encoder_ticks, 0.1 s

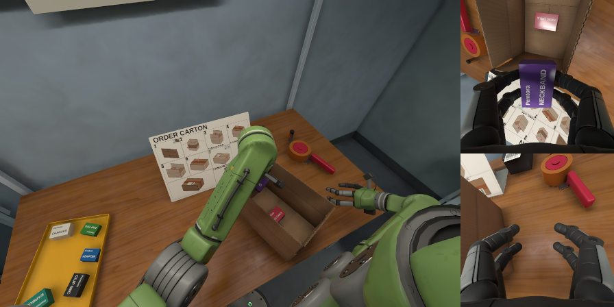R joints 67 -11 50 59 90 -122 65, 406 -492 114, 66 33 -68, 22 -94 -25, 56, tips 18 -36 146, 18 36 147, -18 36 147, -18 -36 147. L joints -47 -2 66 61 46 -138 45, 443 -159 249, 28 -15 -95, -58 76 -29, 48, tips 18 32 147, 18 -32 147, -18 -32 147, -18 32 147. Torso joints 723. Base. Camera 108 -16 805, 63 -11 -77, -18 -98 0
2810,1921,2620,2723,3069,663,2793,56,18,-36,146,18,36,147,-18,36,147,-18,-36,147,1508,2025,2800,2747,2571,482,2562,48,18,32,147,18,-32,147,-18,-32,147,-18,32,147,723,0,0,2048

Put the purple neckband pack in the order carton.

2810,1917,2631,2716,3070,663,2792,55,18,-36,146,18,36,147,-18,36,146,-18,-36,147,1463,2141,2716,2653,2555,508,2569,33,18,27,146,18,-24,145,-18,-23,145,-18,23,145,722,0,0,2048
